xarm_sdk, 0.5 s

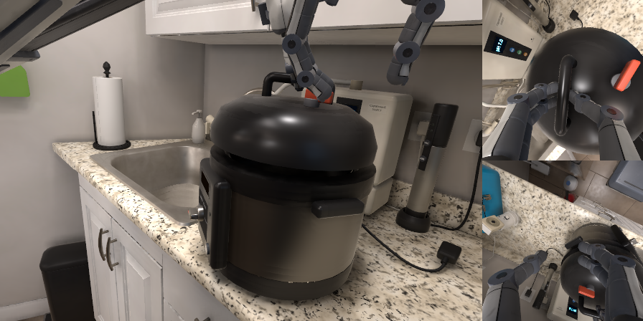R 465 -418 1286, 31 -13 -94, -40 88 -25, 48, tips 0 -33 145, 12 32 147, -12 32 146. L 631 -240 1272, 44 -4 -90, -79 -50 -36, 9, tips 0 15 144, 12 -12 146, -12 -11 146. Camera 187 -543 1286, 68 66 -31, 71 -70 7
right.set_servo_cartesian([465.4, -418.0, 1285.6, -164.9, 13.0, -152.3])
right.set_gripper_position(321)
right.move_thumb(0.0, -32.9, 145.2)
right.move_index(11.5, 31.9, 146.7)
right.move_middle(-11.5, 31.6, 146.2)
left.set_servo_cartesian([631.5, -239.5, 1271.8, -158.1, -14.6, -63.6])
left.set_gripper_position(63)
left.move_thumb(0.0, 15.1, 144.1)
left.move_index(11.5, -12.0, 146.2)
left.move_middle(-11.5, -10.6, 146.2)

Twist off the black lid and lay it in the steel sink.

right.set_servo_cartesian([465.1, -417.7, 1285.8, -164.8, 13.0, -152.3])
right.set_gripper_position(324)
right.move_thumb(0.0, -33.1, 145.2)
right.move_index(11.5, 32.6, 146.5)
right.move_middle(-11.5, 31.7, 146.2)
left.set_servo_cartesian([632.5, -156.1, 1298.1, -158.2, -14.6, -63.7])
left.set_gripper_position(0)
left.move_thumb(0.0, -19.6, 121.4)
left.move_index(11.5, 17.2, 130.0)
left.move_middle(-11.5, 18.5, 128.9)
